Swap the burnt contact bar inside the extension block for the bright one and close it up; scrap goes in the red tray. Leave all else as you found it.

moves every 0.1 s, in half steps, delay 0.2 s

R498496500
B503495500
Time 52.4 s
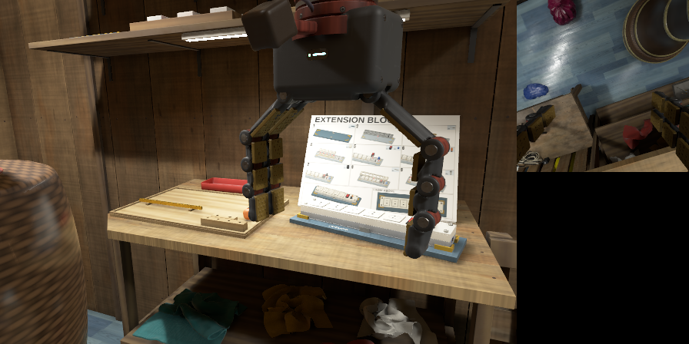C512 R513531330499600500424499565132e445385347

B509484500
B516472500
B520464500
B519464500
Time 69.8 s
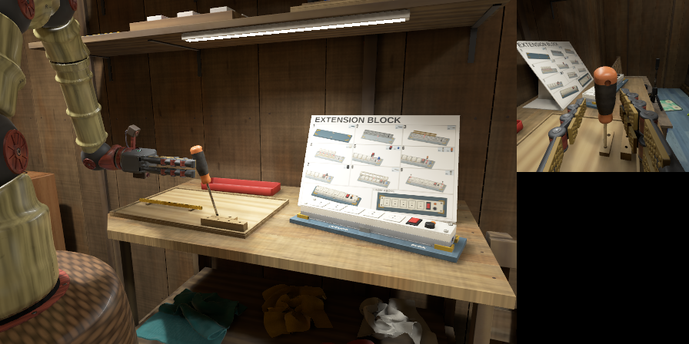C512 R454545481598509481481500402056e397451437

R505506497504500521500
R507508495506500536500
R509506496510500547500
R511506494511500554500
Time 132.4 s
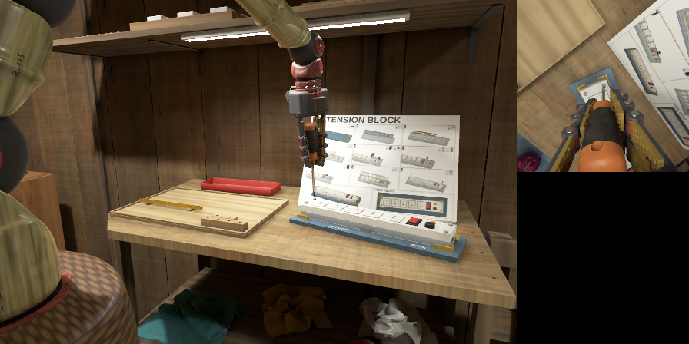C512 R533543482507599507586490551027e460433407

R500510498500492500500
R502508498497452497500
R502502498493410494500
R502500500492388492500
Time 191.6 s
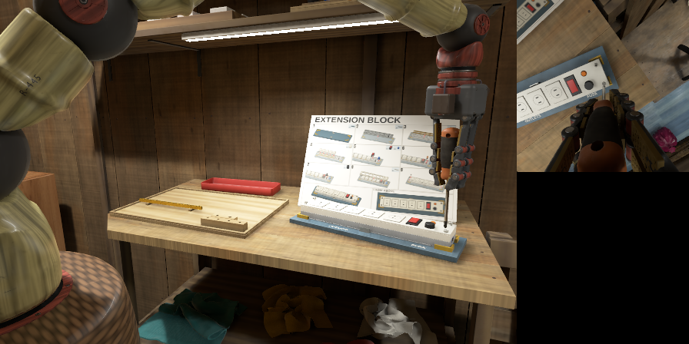C512 R591543424500600500551500414026e494450388

hold
R500498502
R502500502
R502506502
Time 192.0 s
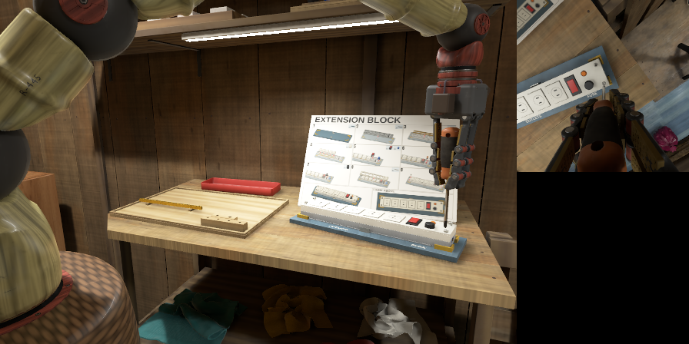C512 R591543424499600500551501414026e494450388

R498508500500492498500
R497502497500454498500
R497496495500412500500
R499496496498392500500
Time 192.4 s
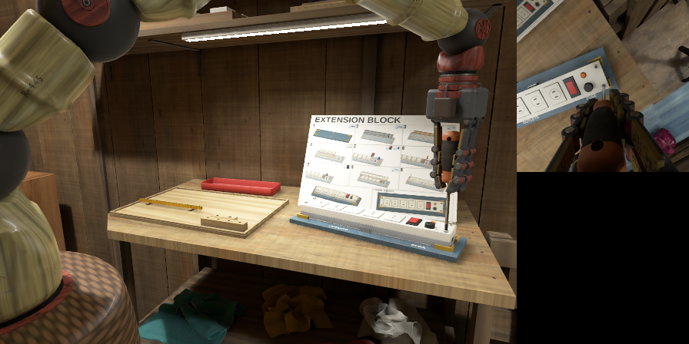C512 R591545424500600500563500422026e495451388

R501498496498388500500
R501498496500388500500
R501498496500388500500
R500498498500388500500
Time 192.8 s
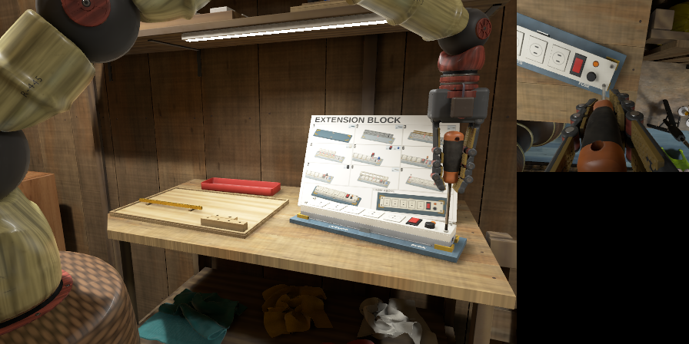C512 R592545424500600500600500494026e496452388

R502500498500388500500
R502500500500388500500
R502500500500388500500
R500498502500388500500
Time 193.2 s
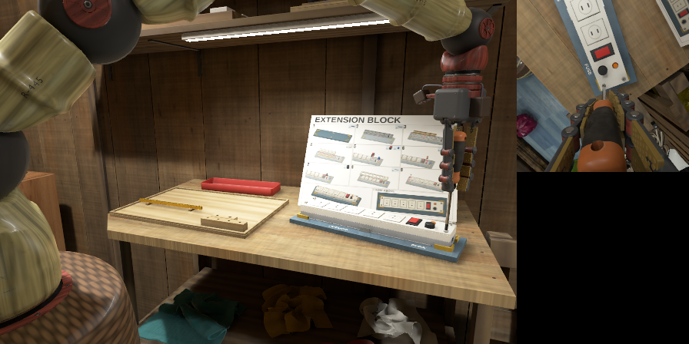C512 R593545423500600500571500570026e496452388

R499498504500386500500
R499498504500386500500
R499498504500388500500
R497498503500388500500
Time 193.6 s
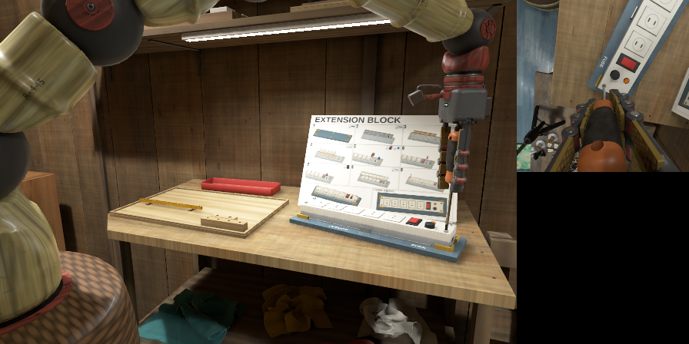C512 R594545424500600500505500600026e497453388

R495498505500388500500
R495498505500388500500
R495498505500388500500
R493498505500388500500
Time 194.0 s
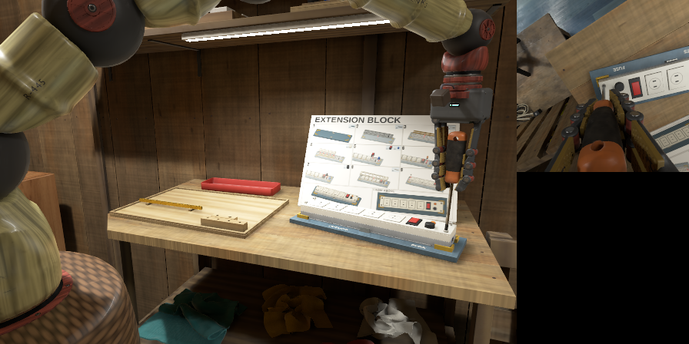C512 R594545425500600500422500562026e497453389

R491498502500386500500
R491498502500386500500
R491498502498388500500
R492498500498388500500
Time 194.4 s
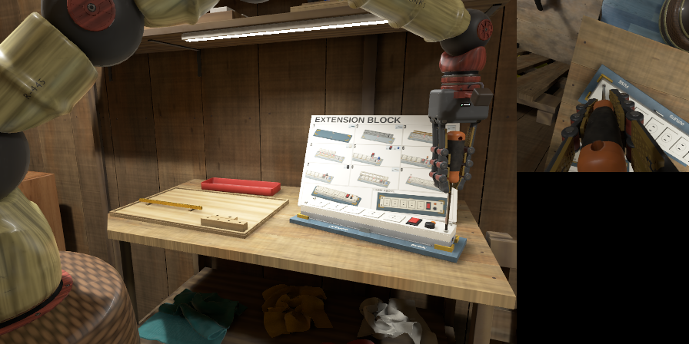C512 R593545426500600501402500482026e497453389

R490498498500388500500
R493498496500388500500
R493498496500388500500
R493498496498388500500
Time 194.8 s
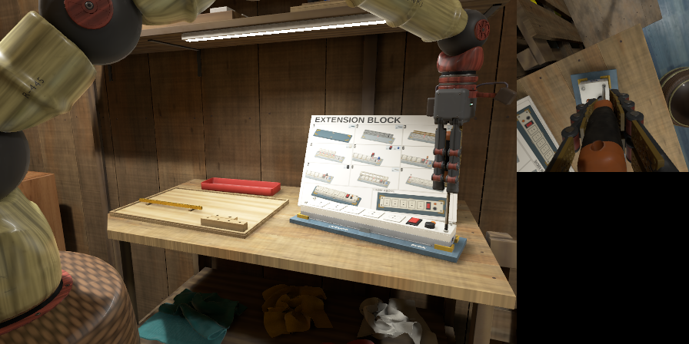C512 R592545426500600500439500421026e496452389

R493498496498394500500
R495498497500434500500
R497498497500476500500
R496498499
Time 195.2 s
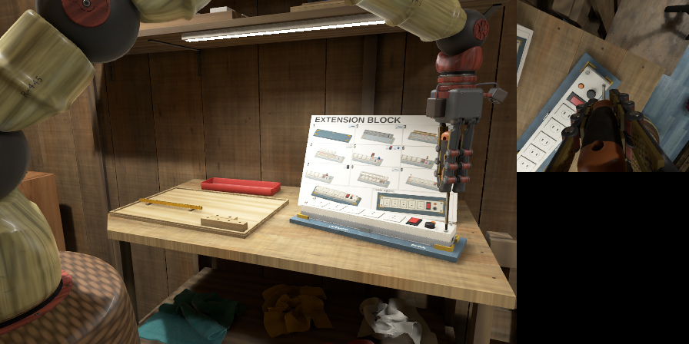C512 R592545425500600500515500401026e495451388

hold
hold
R496490499500506500500
R496484499500518500500
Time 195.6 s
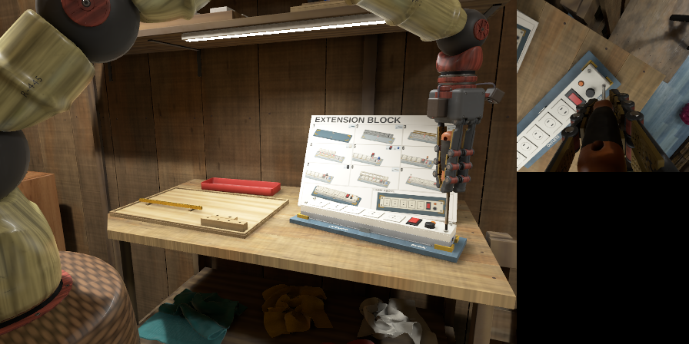C512 R592545425500600500517500402026e495451388

R498482502500556500500
R499488504500594500500
R501494504500610500500
R501496504500612500500
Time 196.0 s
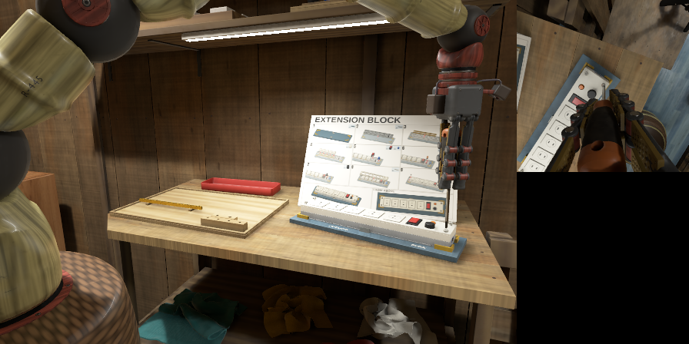C512 R592543425499600500478500403026e495451389

R502496502500614498500
R502496500500616498500
R502494498500616500500
R502496498500614500500
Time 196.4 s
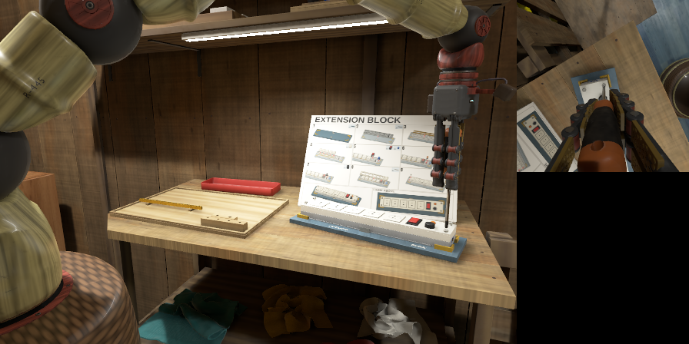C512 R593543426500600500412500453026e496452389

R501498496500614500500
R499496496500614500500
R499494496502614498500
R499494494500616498500
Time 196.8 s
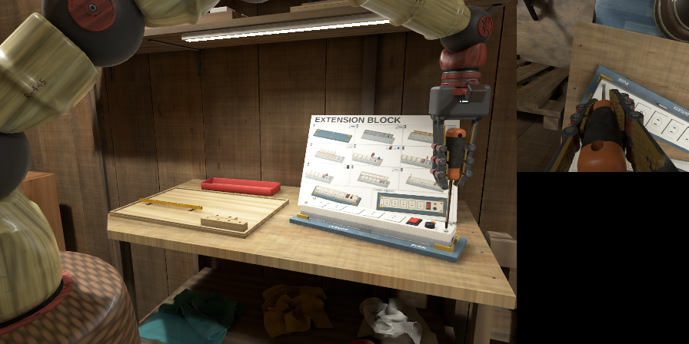C512 R594543425500600500407500536026e497453389

R497494493500616500500
R497496495500614500500
R497496495502614500500
R495496495502616500500
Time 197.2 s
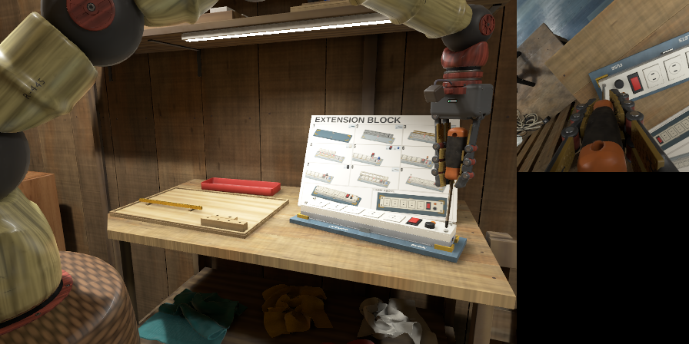C512 R594543425500600500457500590026e497453388

R493494494500616500500
R493496494500614500500
R493496496500614500500
R490496498500614500500
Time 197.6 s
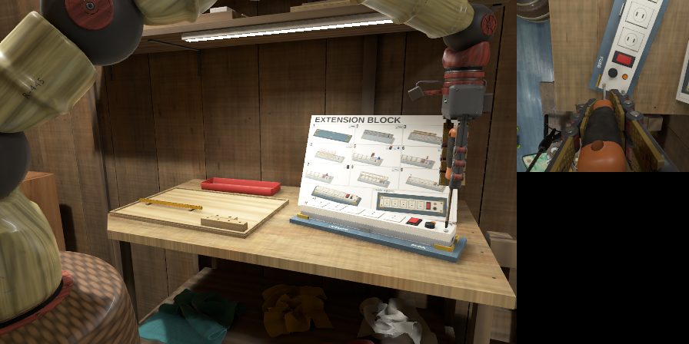C512 R594543423500600500550500586026e496452388

R490496500500616500500
R492496500500608498500
R494494501500566498500
R496494499500524500500
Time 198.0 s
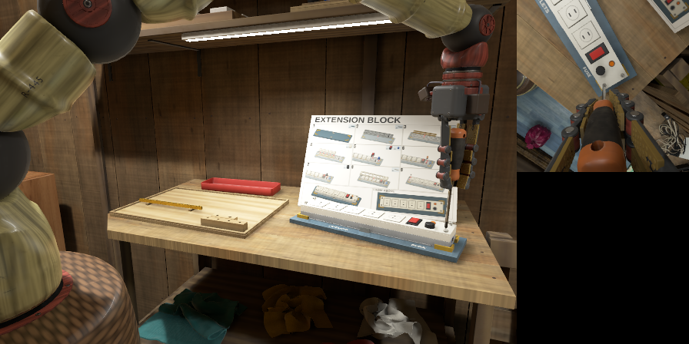C512 R592543423499600500596501528026e496452388

hold
R498496500
hold
hold
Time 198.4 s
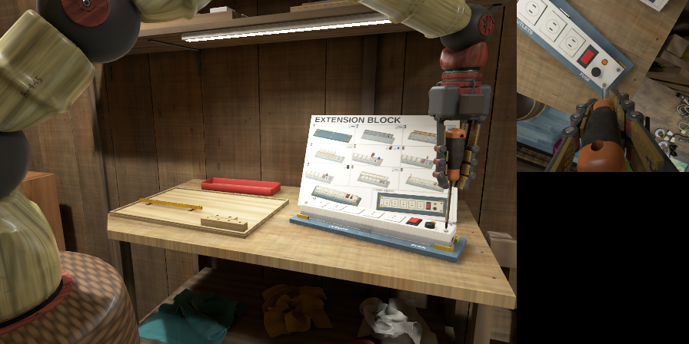C512 R592543423499600500600501509026e496451388

hold
R496494499
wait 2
R496494501
hold
R496500499
R498508500
R500510500500474498500
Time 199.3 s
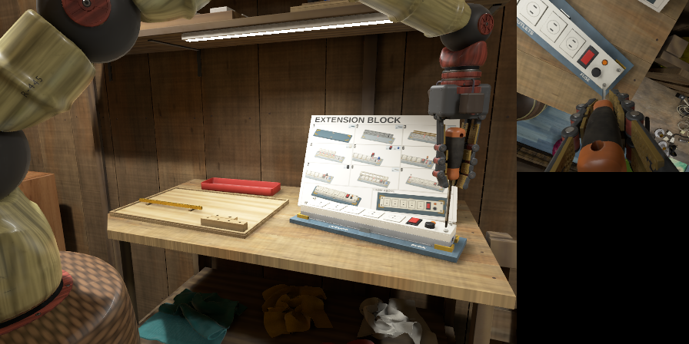C512 R592543423499600500600501509026e495451388

R500504500500428498500
R500498500500396500500
R502498500500386500500
R502498502500384500500
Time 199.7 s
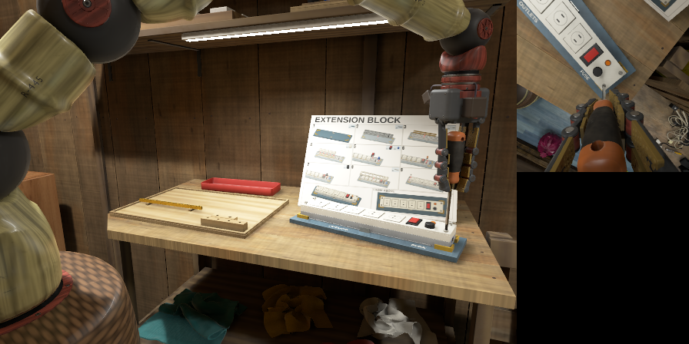C512 R593545423500600499590500543026e496452388

R500498502500384500500
R499498504500384500500
R499498504500384500500
R499498504500384500500
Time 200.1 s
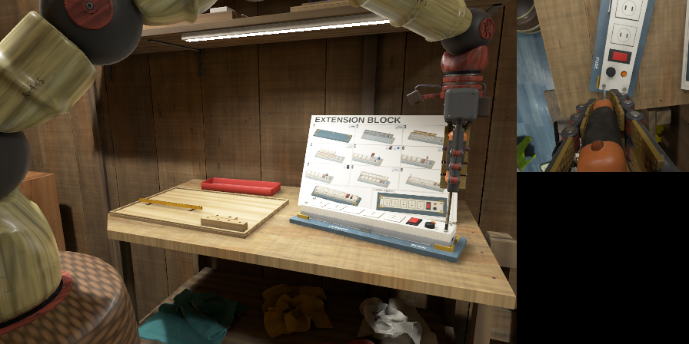C512 R594545424500600499525500597026e496453388

R497498505500384500500
R497498505500384500500
R495498505500384500500
R495498505500384500500
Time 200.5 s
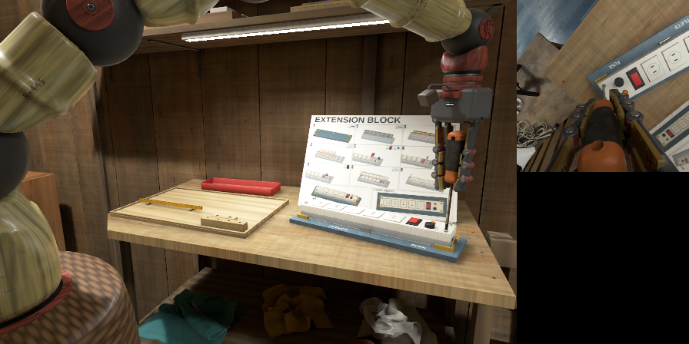C512 R594545425501600500442501582026e497453389

R493498503500384500500
R493498503500384500500
R491498502500384500500
R491498502500384500500
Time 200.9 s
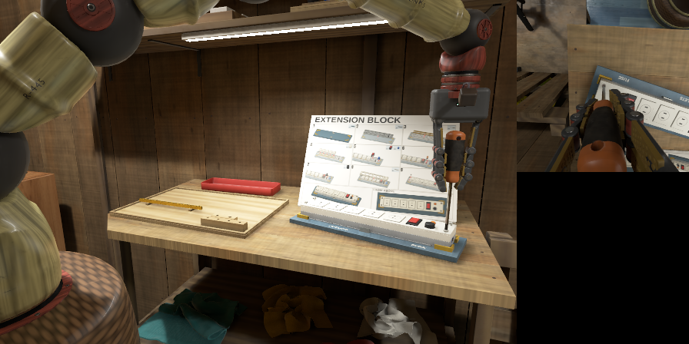C512 R594545426500600500400500508026e497453389

R492498500500384500500
R492498498500384500500
R492498498500386500500
R493498496500386500500
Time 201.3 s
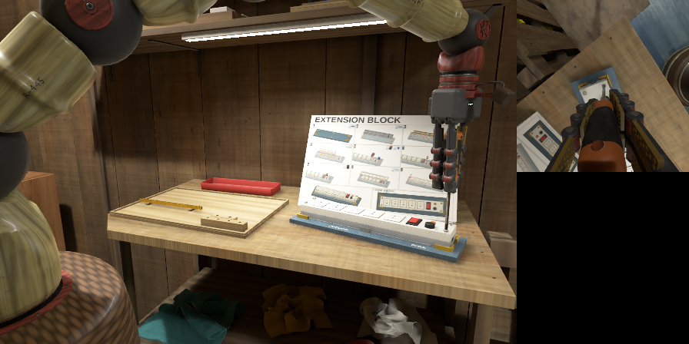C512 R592545426500600500429500429026e496453389

R493498496500384498500
R495492497500412498500
R496484499
R498480502500522500500
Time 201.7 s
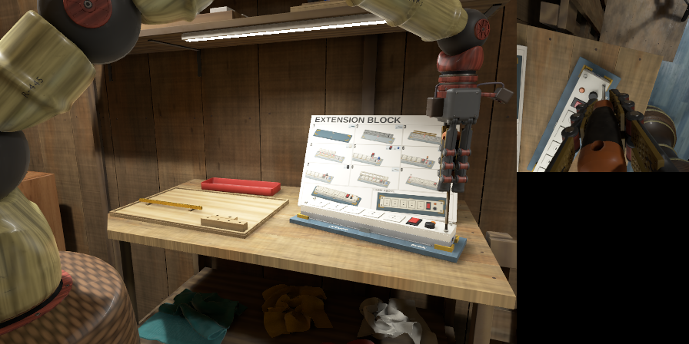C512 R592545425500600500506500400026e495451388

R498484502500574500500
R500492502500604500500
R502496502500614500500
R502496502500614500500
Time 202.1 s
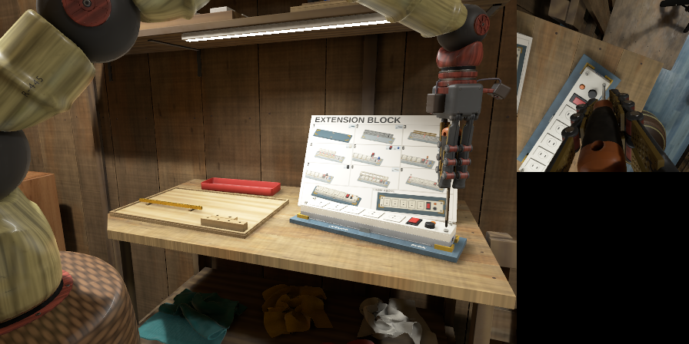C512 R592543425500600500489500401026e495451389

R500496502500614500500
R500494500500614498500
R500496498500616498500
R501496496500616500500
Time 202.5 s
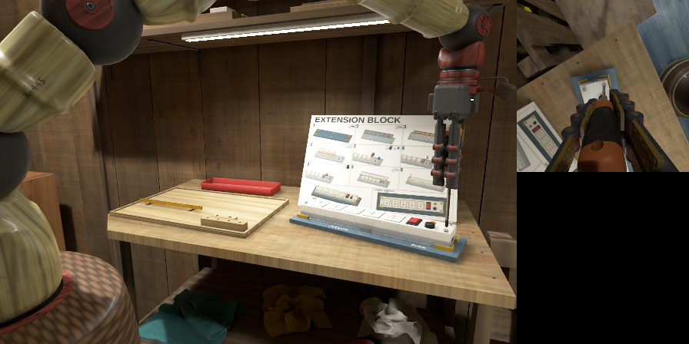C512 R593543426500600500412500453026e496452389

R501496496500614500500
R501496496500614500500
R499496496502614500500
R499494496502616500500
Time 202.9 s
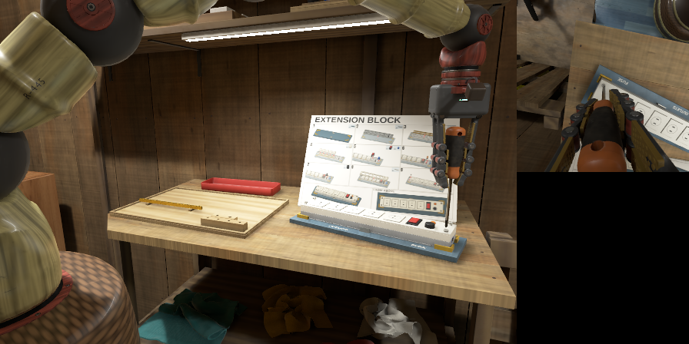C512 R594543426500600500407500536026e496453389

R497494493500616500500
R495496493500614500500
R495496495500614500500
R495494497500616500500
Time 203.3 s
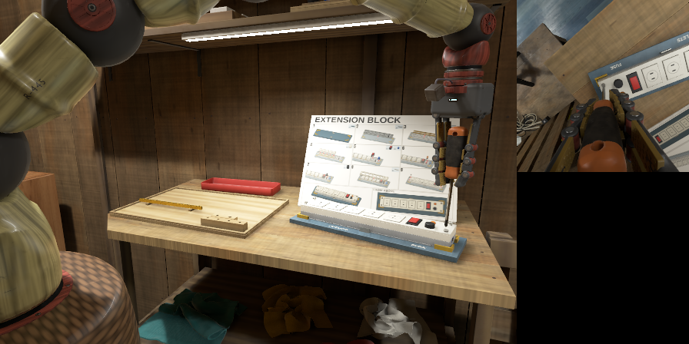C512 R594543424500600500467500594026e497453388

R493496496500616500500
R493496496500614498500
R493496496500614498500
R492494498500614500500
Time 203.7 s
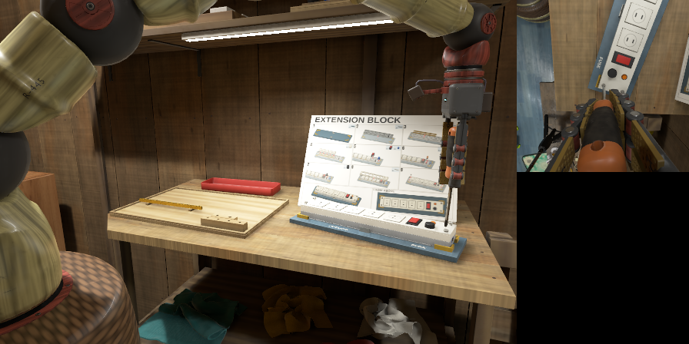C512 R593543424500600500551500586026e496452388

R492496500500616500500
R494496501500590500500
R494496501500544500500
hold
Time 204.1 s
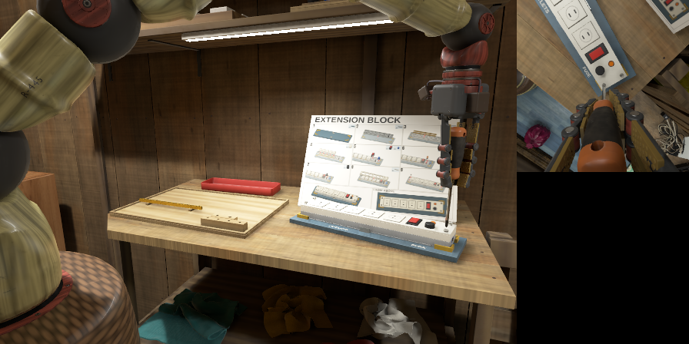C512 R593543424500600499598500520026e496451388

hold
hold
R496504499
R498510500500492498500
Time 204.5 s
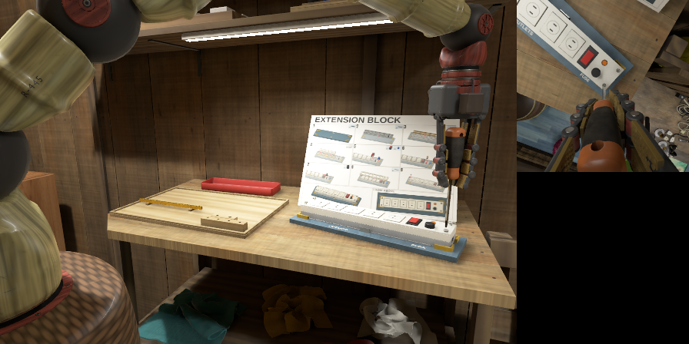C512 R592543424499600499600501509026e495451388

R500508498500452498500
R500500498500408500500
R502498500500388500500
R502498500500386500500
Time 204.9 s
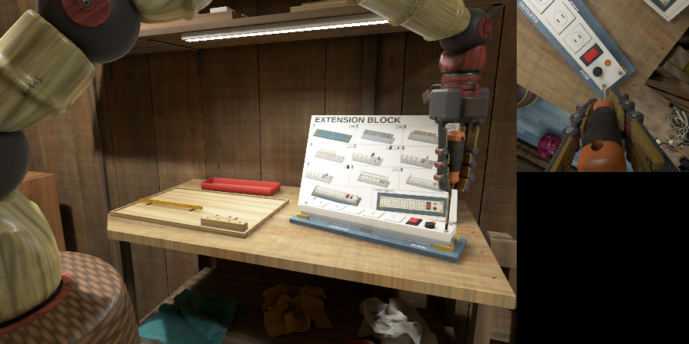C512 R593545423500600500590500543026e496452388

R502498502500384500500
R500498502500384500500
R499498504500384500500
R499498504500384500500
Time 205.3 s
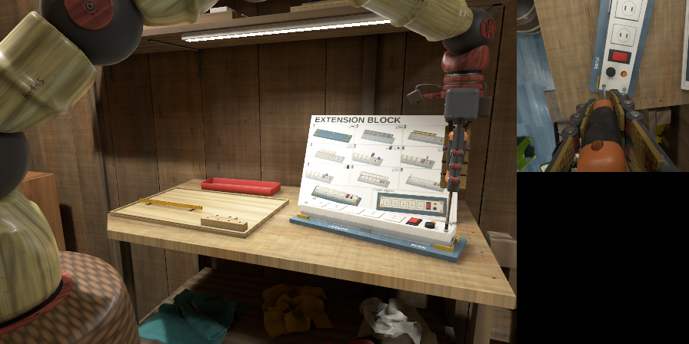C512 R594545424500600500526500597026e497453388

R499498506500384500500
R497498505500384500500
R495498505500384500500
R495498505500384500500
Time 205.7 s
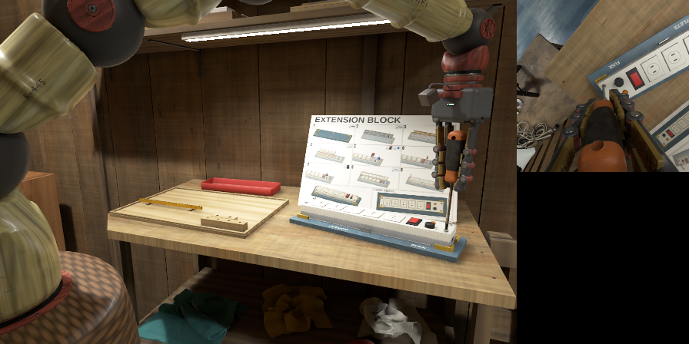C512 R594545425500600500442500582026e497454389

R493498505500384500500
R493498503500384500500
R491498502500384500500
R491498502500384500500
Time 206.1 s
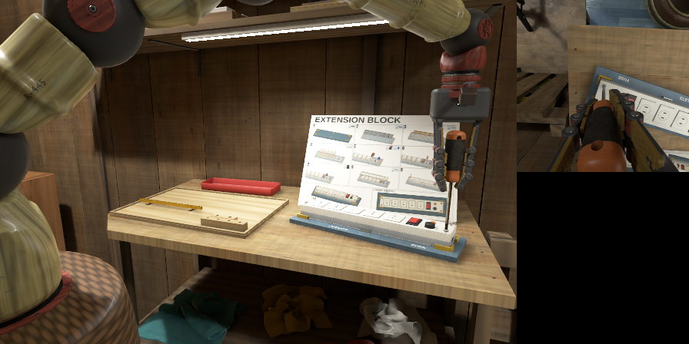C512 R594545426500600500400500509026e497454389

R492498500500384500500
R492498500500384500500
R490498498500384500500
R490498498500384500500
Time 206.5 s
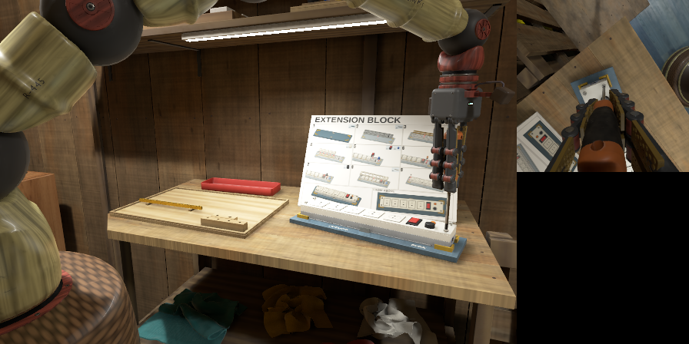C512 R593545426500600500429500429026e496453389

R493498496500384500500
R495496497500392500500
R495488497500438500500
R496482499502492500500
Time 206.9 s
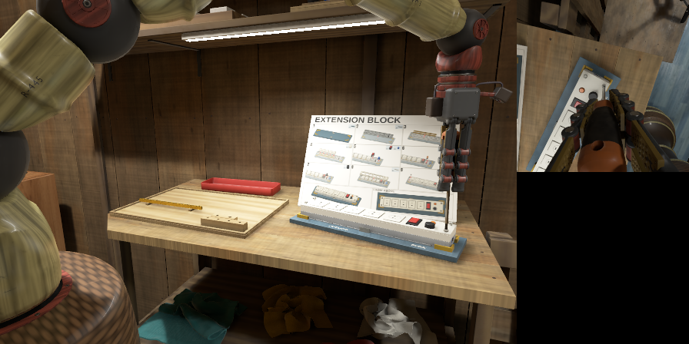C512 R592545425500600500506500400026e495452389

R498480502502550500500
R500488502500594500500
R502494502500612500500
R502496502500614500500
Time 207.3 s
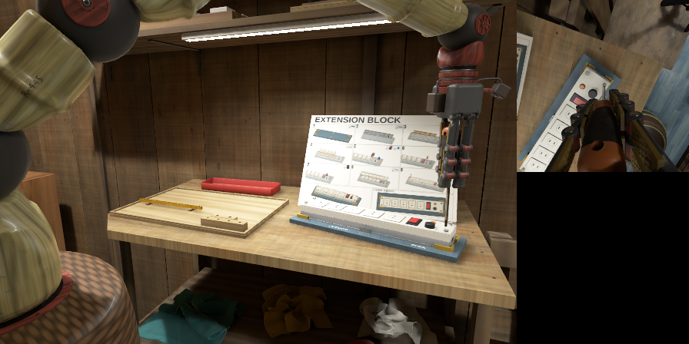C512 R592542426499600500478500403026e495451388

R500496502500614500500
R500496500500614500500
R502494500500614500500
R502496498500614500500
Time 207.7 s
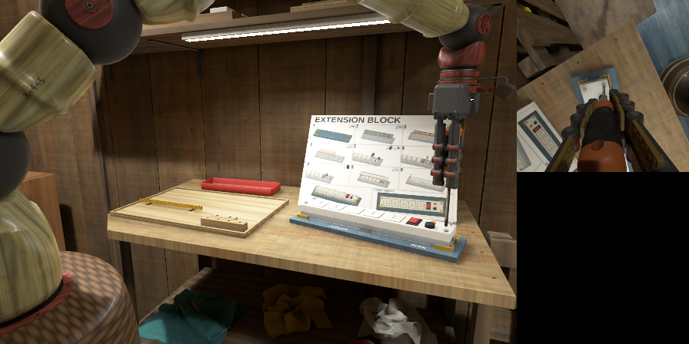C512 R593543426500600500412500453026e496452389

R501496496500614500500
R501496496500614500500
R499494496500616500500
R499496494500616500500
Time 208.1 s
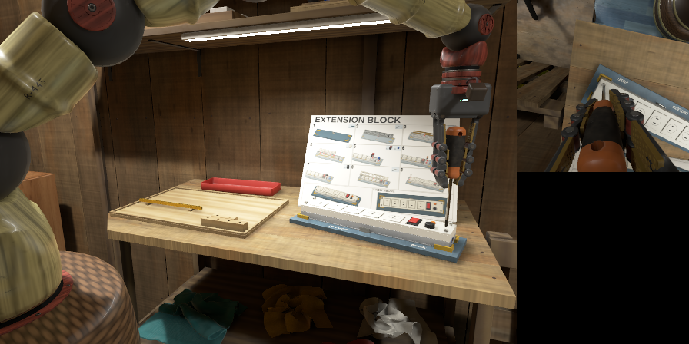C512 R594543426500600500407500536026e497453389

R497496493500614500500
R497496495500614500500
R495496495500616500500
R495496495500616500500
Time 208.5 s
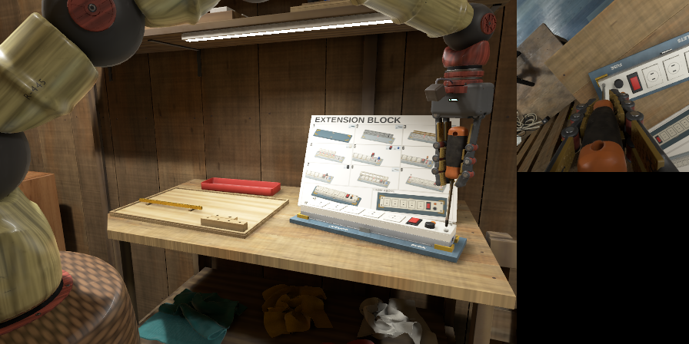C512 R594543425500600500467500594026e497453388

R493494494500614498500
R493494496500614498500
R491494496500616500500
R492496498500616500500
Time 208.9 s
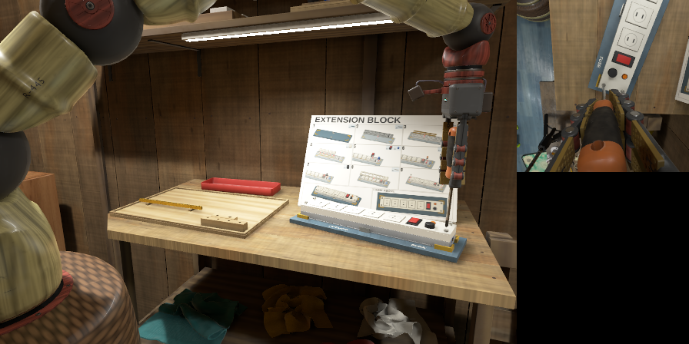C512 R594542424500600500550500586026e496452388

R492496500500614500500
R492496500502606500500
R494496501502566498500
R496494499500524498500
